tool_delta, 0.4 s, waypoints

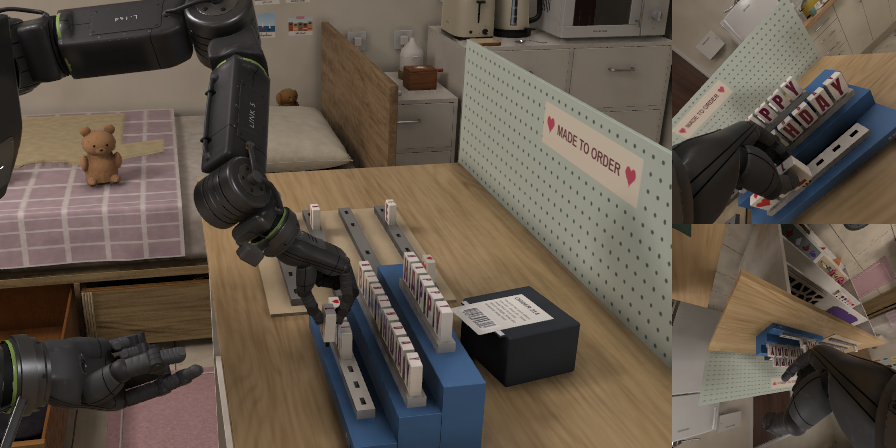R -130 402 648, 96 -25 13, 9 71 70, 29, tips 12 11 104, 12 68 105, 5 37 62, -9 34 56, -18 33 50. L -5 522 965, 10 99 2, -98 10 -18, 10, tips 13 -27 104, 20 -49 106, 6 -50 105, -9 -35 48, -18 -35 43. Base. Camera 627, 0 38 92, 100 -1 0

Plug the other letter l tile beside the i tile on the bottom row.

R500500500500500500501t500500500i500500500m500500499r500500500l500500500 L528477513500501501490t502488497i499506498m499505498r500500500l500500500 B500500500
